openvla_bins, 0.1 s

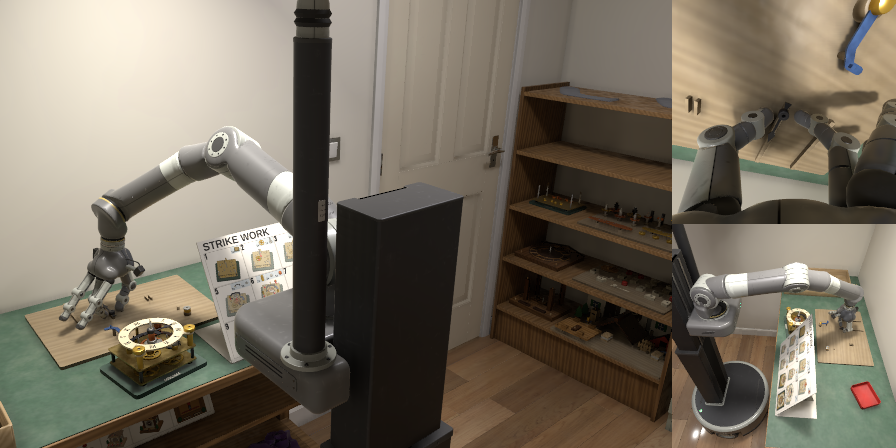R -596 222 1671, -14 93 34, -48 24 -84, 27, tips 0 -26 176, 30 124 157, 0 24 178, -30 124 157. Base. Camera 842, 3 -94 -35

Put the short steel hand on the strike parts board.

129 120 125 128 128 128 51 128 128 128 128 128 128 128 128 128 128 128 128 128 128 128
